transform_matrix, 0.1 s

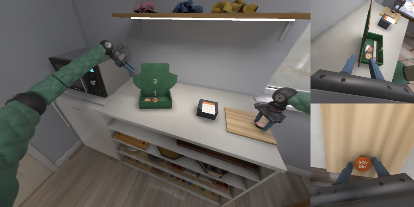R 613 -641 29, 0 0 -100, 100 1 0, 60. L 946 162 239, 0 -71 -71, -100 0 0, 40. Base. Head 0 38. Camera 149 -3 563, 78 0 -62, 0 -100 0
right matrix: -0.014 1.000 0.000 0.613 1.000 0.014 0.004 -0.641 0.004 0.000 -1.000 0.029; gripper: 0.060
left matrix: 0.005 -1.000 0.001 0.946 -0.706 -0.004 -0.708 0.162 0.708 0.003 -0.706 0.239; gripper: 0.040
base: 0.000 0.000 0.000
head: 0.000 0.662

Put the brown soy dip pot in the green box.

right matrix: -0.014 1.000 -0.001 0.613 1.000 0.014 -0.004 -0.641 -0.004 -0.001 -1.000 0.029; gripper: 0.057
head: -0.001 0.665
